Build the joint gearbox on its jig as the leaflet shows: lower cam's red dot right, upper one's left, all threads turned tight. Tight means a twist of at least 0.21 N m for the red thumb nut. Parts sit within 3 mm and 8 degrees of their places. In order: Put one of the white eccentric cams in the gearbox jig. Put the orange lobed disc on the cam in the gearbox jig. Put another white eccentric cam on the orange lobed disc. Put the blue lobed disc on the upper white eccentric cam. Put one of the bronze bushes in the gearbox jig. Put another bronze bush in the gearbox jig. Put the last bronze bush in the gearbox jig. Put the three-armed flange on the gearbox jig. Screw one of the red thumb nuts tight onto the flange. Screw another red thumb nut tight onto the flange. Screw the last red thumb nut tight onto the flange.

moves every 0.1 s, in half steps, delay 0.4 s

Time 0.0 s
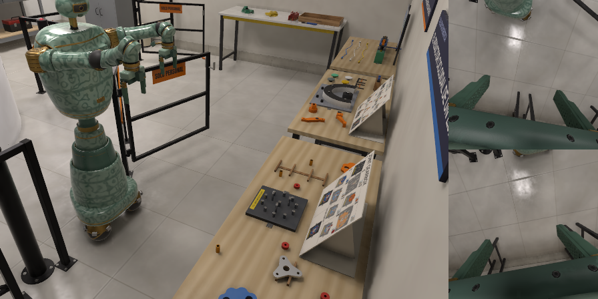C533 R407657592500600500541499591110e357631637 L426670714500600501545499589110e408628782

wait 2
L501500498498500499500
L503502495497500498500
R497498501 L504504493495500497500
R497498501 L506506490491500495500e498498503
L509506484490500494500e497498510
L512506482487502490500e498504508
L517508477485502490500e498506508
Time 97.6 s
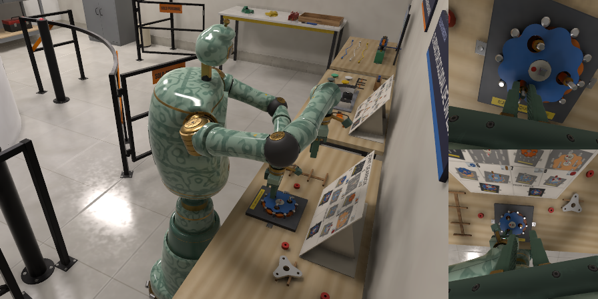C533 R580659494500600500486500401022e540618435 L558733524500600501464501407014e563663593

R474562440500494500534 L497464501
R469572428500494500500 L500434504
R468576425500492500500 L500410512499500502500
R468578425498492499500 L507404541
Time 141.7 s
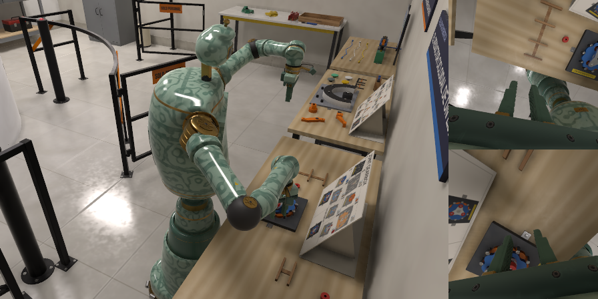C533 R554717472500600501410500457036e512654414 L576659603500600500464500407022e539619663

R555502398498412499500
R565502408498404499500
R570502415498402499500
R571502418498402499500e543498513
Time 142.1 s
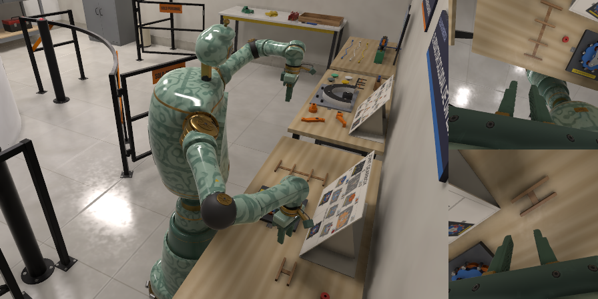C533 R560718446500600500441500419036e499647409 L576659603500600500464500407022e539619663

R572502419498400499500
R567516425497410498500
R555542439497424498500
R538552460498448499500
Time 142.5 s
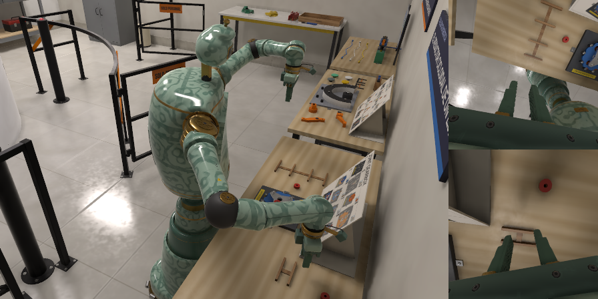C533 R574719426499600501511501401036e505647410 L577659603500600500464500407022e539619663

R519548483498476499500
R505532498
hold
R501502503
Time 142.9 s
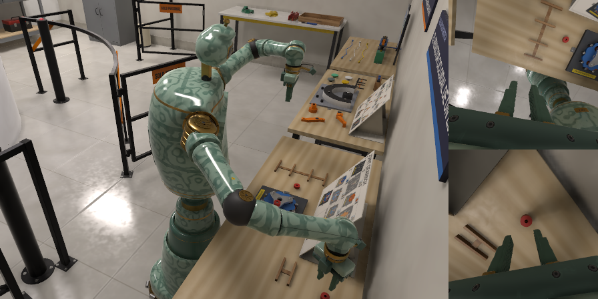C533 R586726412500600501563501422036e517651415 L577659603500600500464500407022e539619663

hold
hold
hold
hold
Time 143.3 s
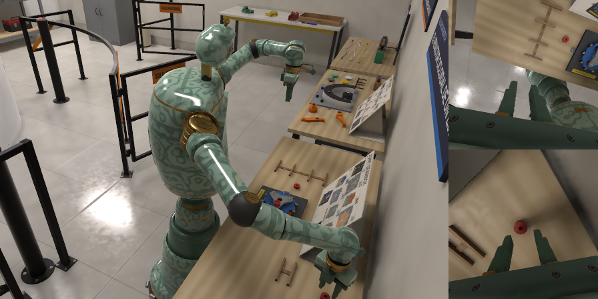C533 R587731412500600500565500424036e518652416 L577659603500600500464500407022e539619663

R499500502
R501500503
hold
R499498502
hold
R497500501
R498514503
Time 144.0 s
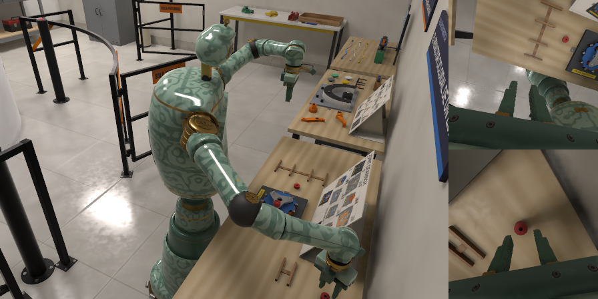C533 R587731412500600500565500424036e518653416 L577659603500600500464500407022e539619663

R497528505
R497536505500502500500
R498536503
R499528502
R499522502
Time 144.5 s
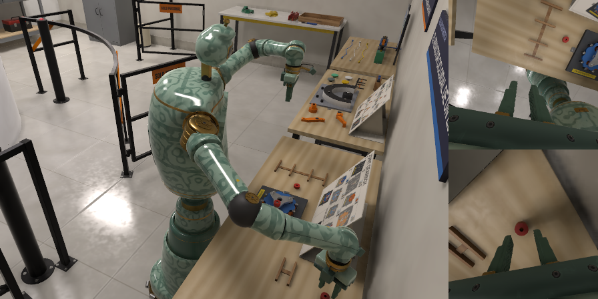C533 R587733413500600500565500424036e518654417 L577659603500600500464500407022e539619663

R500510500
R500502500
hold
R498500499500500500464
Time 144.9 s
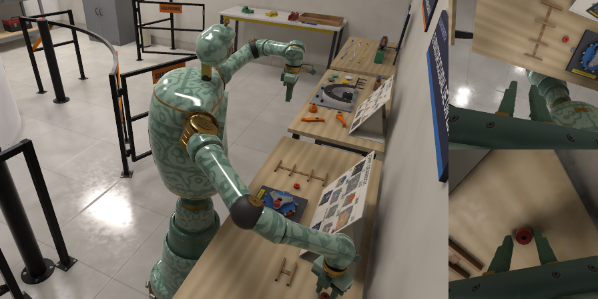C533 R586740413500600500564500423036e520657418 L577659603500600500464500407022e539619663

hold
hold
hold
hold
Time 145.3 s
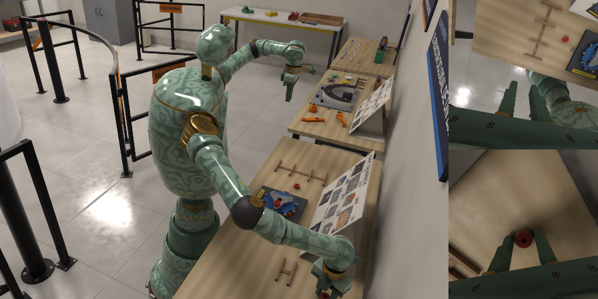C533 R587741413500600500564500423031e520657419 L577659603500600500464500407022e539619663

hold
R499486502
R499468502
R499442502
R494418503
R475404516500496500500
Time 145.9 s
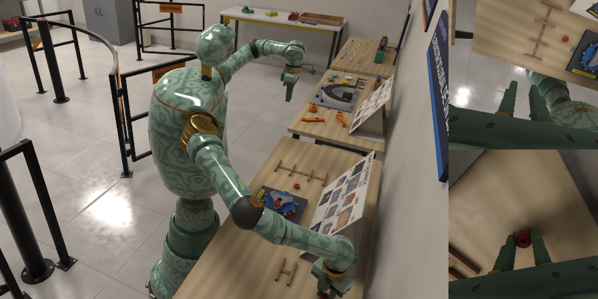C533 R586740413500600500564500423026e520657418 L577659603500600500464500407022e539619663

R452400528502490501500
R428416543501486503500
R410436555501482503500
R402450565501478503500
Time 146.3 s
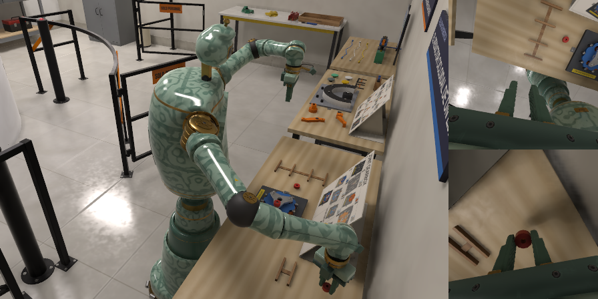C533 R584724415501600499565499424026e514649414 L577659603500600500464500407022e539619663

R404456570501474503500
R411460581503462504500
R424468593503448504500
R445482607501430503500
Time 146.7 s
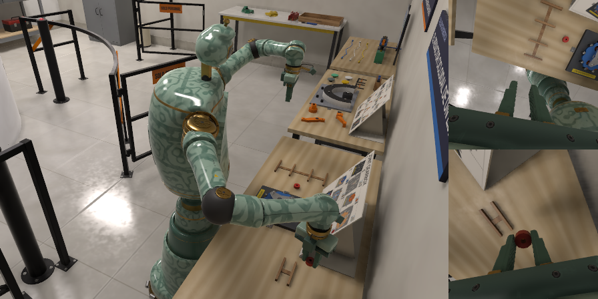C533 R566708426501600499575499434026e496642408 L577659603500600500464500407022e539619663

R473496615502414501500
R502512616502404501500
R525524612501398503500e614516529
R537530610501396503500e624514541
